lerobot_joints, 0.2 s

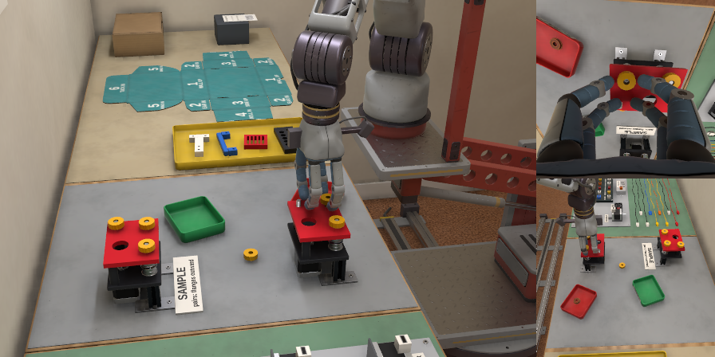R joints -57 28 100 0 52 -38, 605 464 921, -1 -1 -100, -8 100 -1, 32, tips 18 -23 146, 18 25 146, -18 14 144, -18 -15 144. Torso joints 342. Camera 839 1392 1502, -14 -86 -50, -99 16 0
{"j1.pos": -57.0, "j2.pos": 28.4, "j3.pos": 100.3, "j4.pos": 0.1, "j5.pos": 51.9, "j6.pos": -37.5, "grip.pos": 25, "thumb_x.pos": 18.3, "thumb_y.pos": -23.2, "thumb_z.pos": 146.2, "index_x.pos": 18.4, "index_y.pos": 24.6, "index_z.pos": 146.4, "middle_x.pos": -18.4, "middle_y.pos": 14.2, "middle_z.pos": 144.2, "ring_x.pos": -18.4, "ring_y.pos": -14.5, "ring_z.pos": 143.9, "t1.pos": 341.5}

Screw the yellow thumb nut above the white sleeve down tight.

{"j1.pos": -57.1, "j2.pos": 28.3, "j3.pos": 100.3, "j4.pos": 0.0, "j5.pos": 51.9, "j6.pos": -38.9, "grip.pos": 24, "thumb_x.pos": 18.2, "thumb_y.pos": -22.1, "thumb_z.pos": 146.5, "index_x.pos": 18.4, "index_y.pos": 23.6, "index_z.pos": 146.4, "middle_x.pos": -18.4, "middle_y.pos": 22.2, "middle_z.pos": 146.2, "ring_x.pos": -18.4, "ring_y.pos": -21.5, "ring_z.pos": 145.9, "t1.pos": 341.5}
